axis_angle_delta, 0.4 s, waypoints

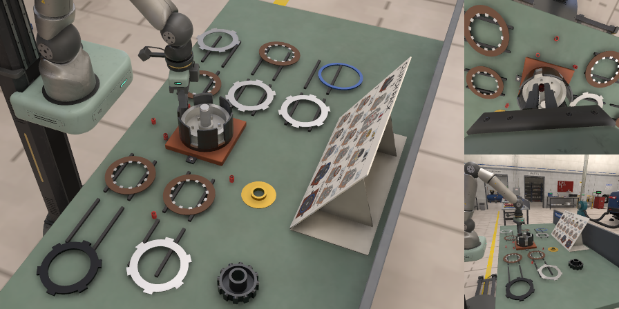R 421 -21 136, 0 0 -100, -34 94 0, 11. Base. Camera 1011 -1057 1178, -28 63 -73, 92 39 -1

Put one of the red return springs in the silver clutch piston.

position: 1.8 0.5 -0.5; rotation: 0.08 -0.97 0.24 0.2; gripper: 0.7
